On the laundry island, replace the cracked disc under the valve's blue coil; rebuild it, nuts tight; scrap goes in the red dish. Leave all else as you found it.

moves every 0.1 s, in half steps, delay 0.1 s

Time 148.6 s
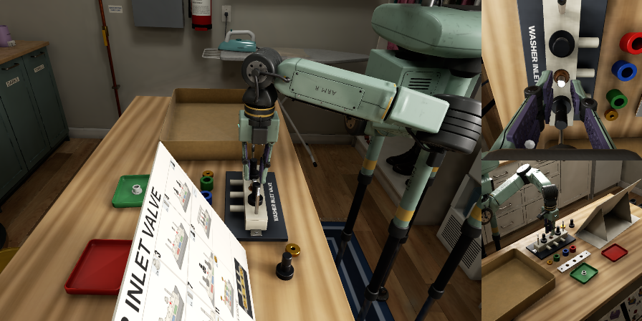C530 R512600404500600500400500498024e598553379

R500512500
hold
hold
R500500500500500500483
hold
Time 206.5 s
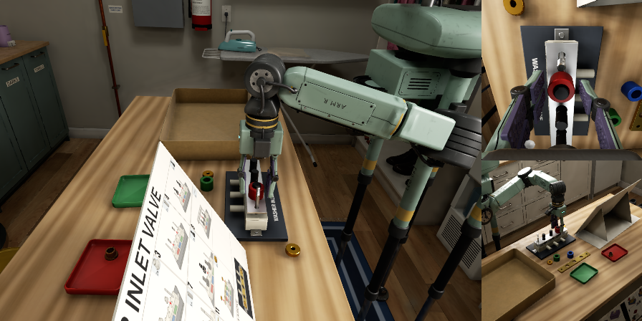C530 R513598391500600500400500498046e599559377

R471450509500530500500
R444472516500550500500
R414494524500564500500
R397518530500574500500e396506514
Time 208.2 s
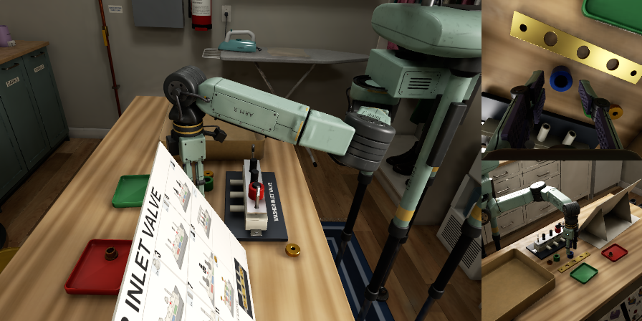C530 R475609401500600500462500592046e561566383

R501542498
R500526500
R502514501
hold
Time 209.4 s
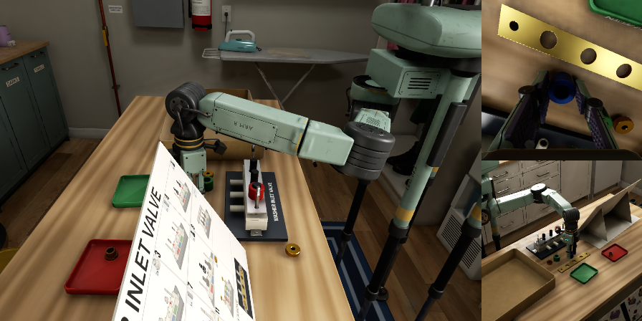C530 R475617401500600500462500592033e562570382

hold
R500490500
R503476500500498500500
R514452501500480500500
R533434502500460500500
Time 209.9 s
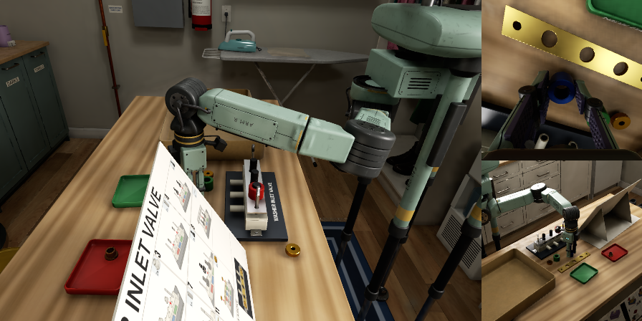C530 R475614402500600500460500592033e562569382

R555422502500442500500
R574416504500430500500
R583422505500424500500
R590430505501422498500
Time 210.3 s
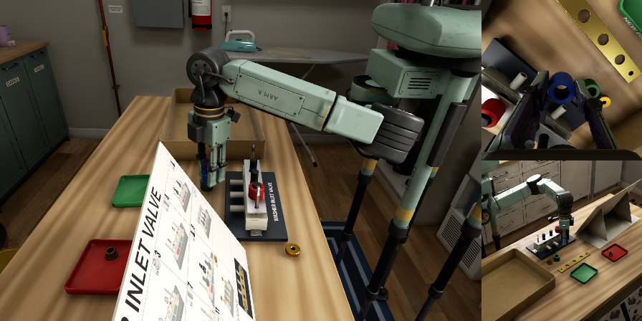C530 R488597402499600500425499566033e571559381

R597446506501422498500
R597466506501424498500
R578494504501434498500e574488497
R555512502502448497500e552500496
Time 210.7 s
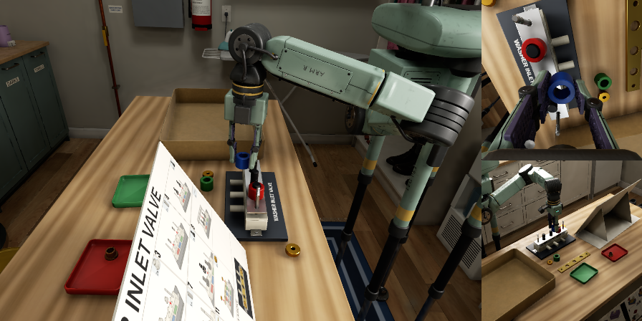C530 R505588404499600499403499522033e590550381

R529516501502470497500e528502498
hold
hold
hold
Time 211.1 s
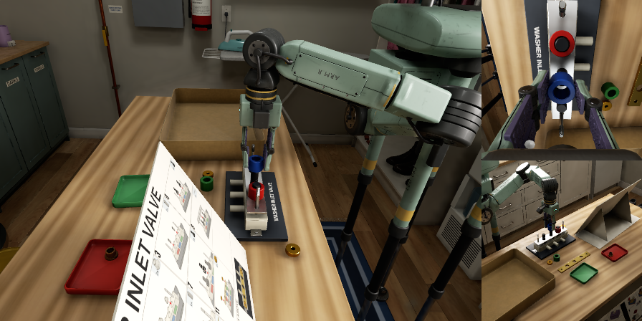C530 R512590404500600500400500498033e597550381

hold
R500502500
R500506500
R500512500
R500520500
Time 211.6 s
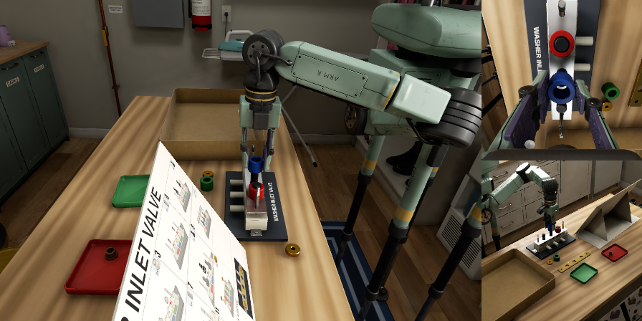C530 R512591404500600500400500498033e597550381

R500534500
R500546500
R500538500
R500522500
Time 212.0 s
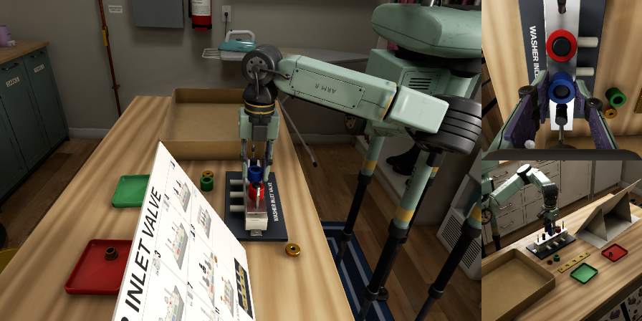C530 R512599404500600500400500498033e597553379

hold
R500502500
hold
hold
R500500500
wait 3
R500500500500500500513
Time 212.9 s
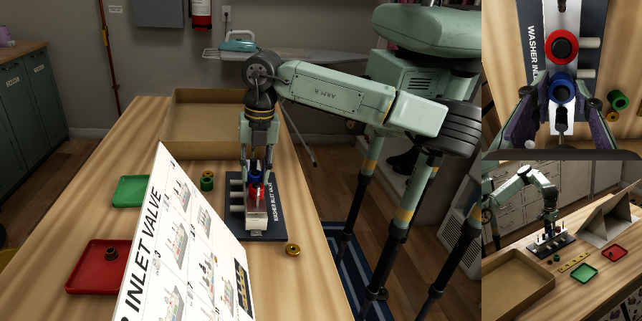C530 R512600404500600500400500498033e598555379

hold
hold
hold
hold
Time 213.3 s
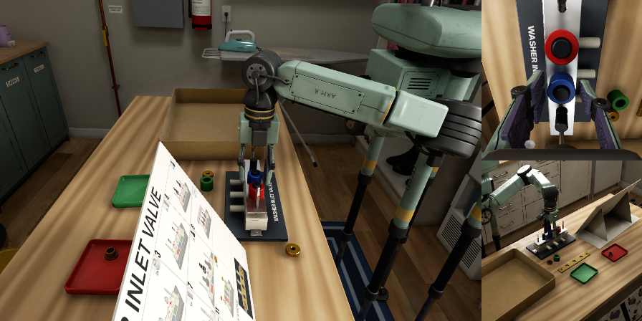C530 R512600404500600500400500498046e598555379

hold
R500488500
R500460500
R496442502
R481448509
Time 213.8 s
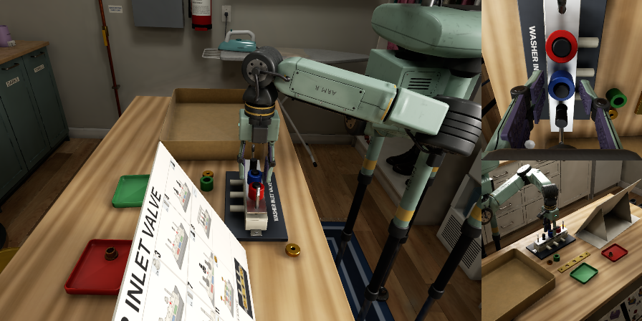C530 R512597404500600500400500498046e597553379

R460468521
R434492534
R418514542
R416536545
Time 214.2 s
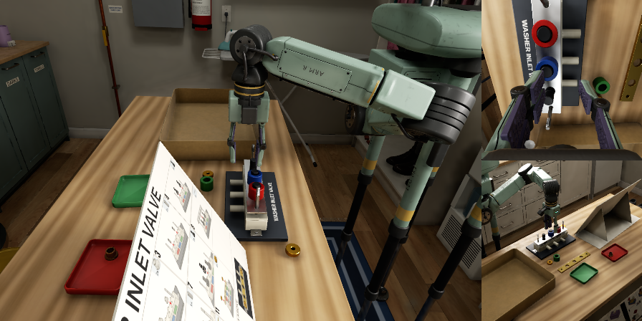C530 R504589408500600500400500498046e588549382

R420554543
R429568537
R443572528
R463562518
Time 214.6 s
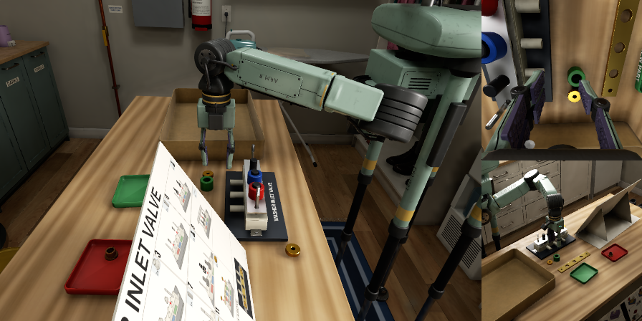C530 R487599417501600500400501498046e570552385

R480542510
R492522504
hold
hold
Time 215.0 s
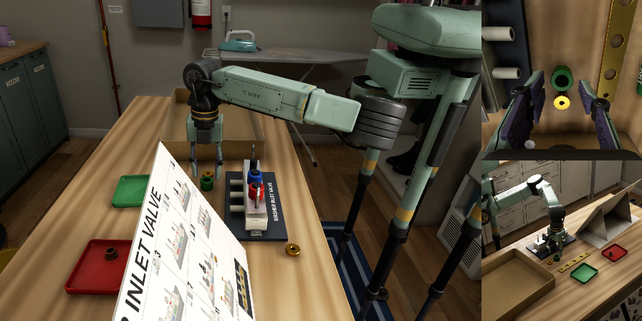C530 R482609420501600500400501498046e565556385

hold
hold
R500520500
R500540500
R500542500
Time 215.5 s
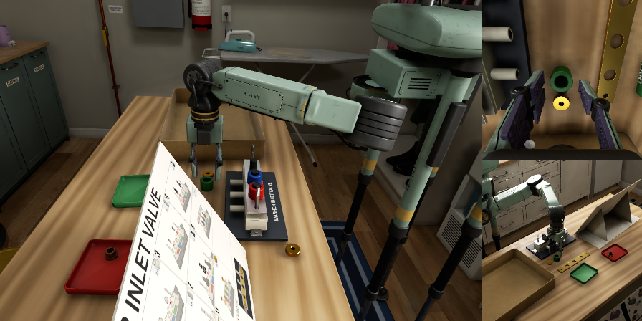C530 R482609419500600500400500498046e565557385

R500528500
hold
R503504500
hold
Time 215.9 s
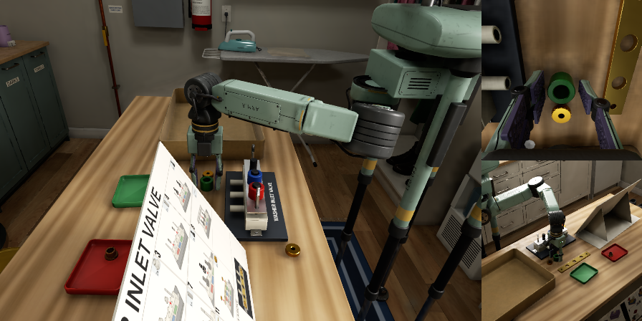C530 R482617419500600500400500498046e565560384

R500500500500500500482
hold
hold
hold
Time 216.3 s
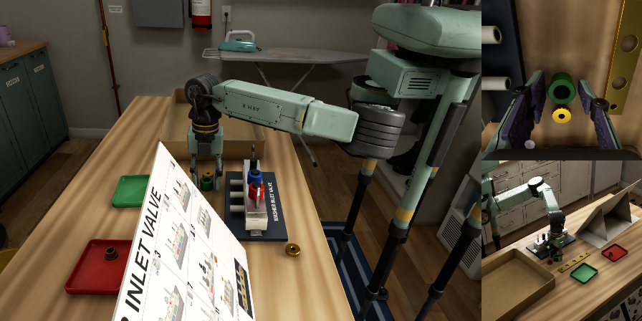C530 R482617419500600500400500498042e565560384

hold
hold
hold
hold
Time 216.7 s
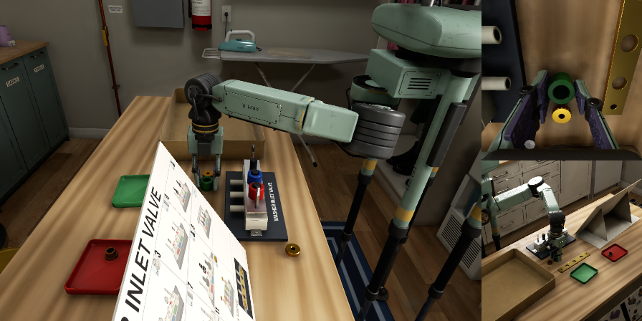C530 R482617419500600500400500498033e565560384

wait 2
R500492500
R502478501
R511454498
R525436496
R542422496
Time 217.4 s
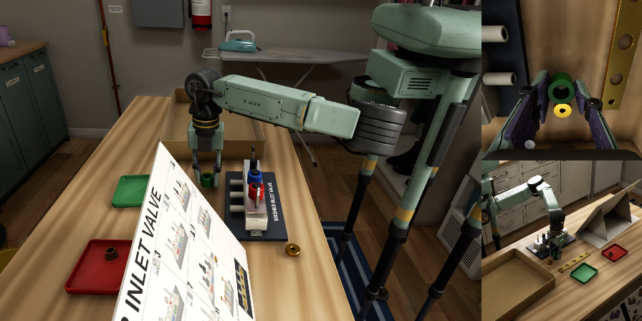C530 R483612419500600500400500498033e566557384

R557418496500500500500
R568420495e563458498
R576426493e565476492
R580446491e563494488
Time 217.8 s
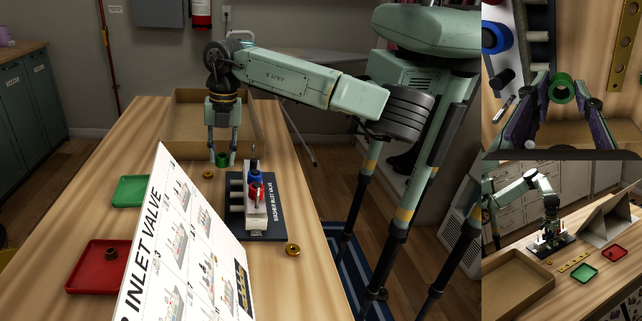C530 R494595419499600500400499498033e577549384

R575470492e563502488
R561494494
R542512496
R521514498
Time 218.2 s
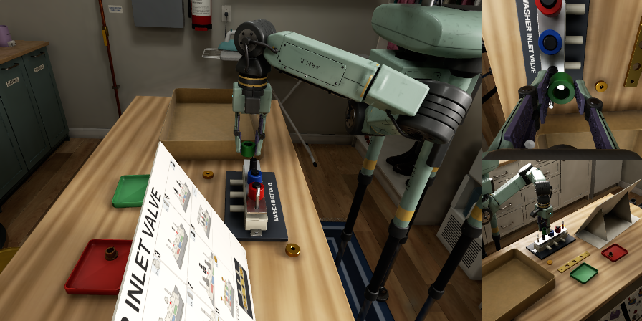C530 R509588417499600500400499498033e590549382

hold
R500500500
hold
hold
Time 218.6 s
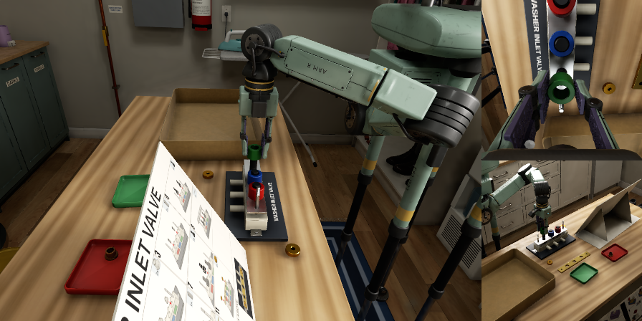C530 R512590417500600500400500498033e592550381

R500502500
R500506500
R501514498
R501520498
R500536500
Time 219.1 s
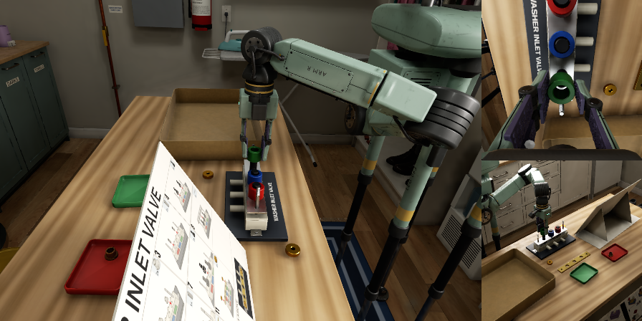C530 R512591417500600500400500498033e592551380

R500546500
R500540500
R500522500
hold
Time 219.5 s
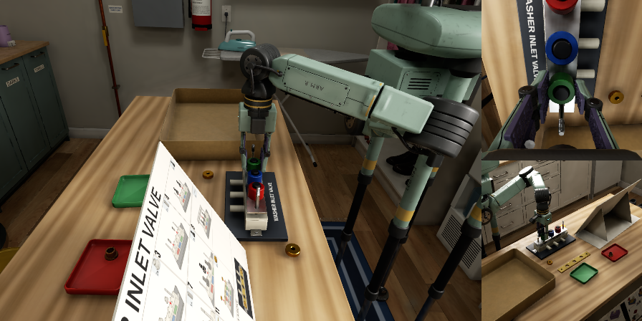C530 R512600417500600500400500498033e593554379

hold
R500500500
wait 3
R500500500500500500513
hold
